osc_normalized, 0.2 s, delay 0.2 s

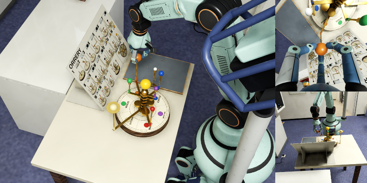R 419 -158 239, 1 1 -100, 85 53 1, 31, tips 0 -23 145, 21 11 146, -21 12 145. Base. Camera 113 698 1265, 19 -54 -82, -92 -38 4

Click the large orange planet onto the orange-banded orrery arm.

[0.000, 0.000, 0.000, 0.000, 0.000, 0.000, 0.78, 0.000, 0.000, 0.000, 0.000, 0.000, 0.000, 0.009, 0.000, -0.005, 0.000, 0.000, 0.000]
